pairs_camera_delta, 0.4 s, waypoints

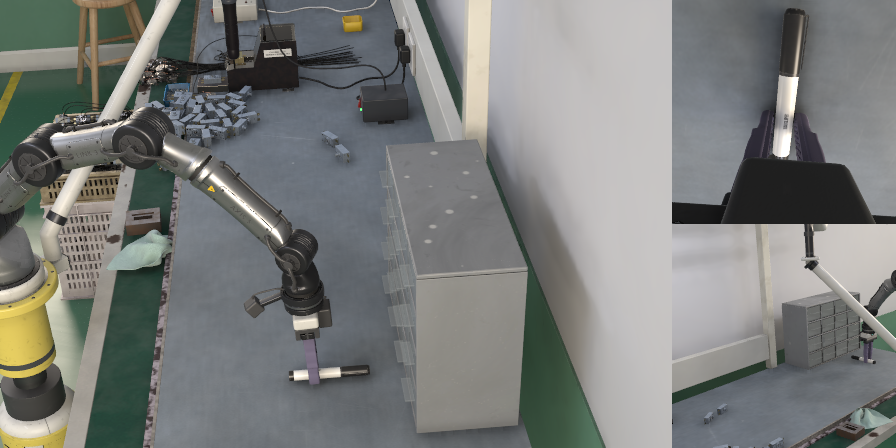R -37 245 1793, 10 84 53, 7 53 -85, 20. Camera 1168, -4 -85 -53

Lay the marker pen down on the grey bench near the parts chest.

position x=+0 y=-2 z=-1 rotation rx=-0.1 ry=-0.4 rz=+0.7 grip=+20
